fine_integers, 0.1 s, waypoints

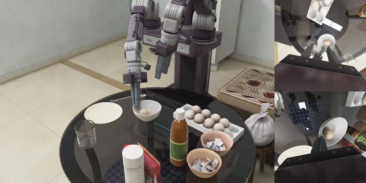R 581 162 577, 36 35 -86, -12 94 33, 5. L 508 254 733, 10 -17 -98, 98 18 7, 54. Camera 1323 901 1239, -62 -61 -49, -68 73 -5
58099,16220,57694,-818,27063,4943,508,50839,25371,73320,18942,22694,-948,5425

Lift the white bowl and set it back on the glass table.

58075,16204,57549,-867,27172,4911,5,50882,25412,73297,18878,22727,-843,5425
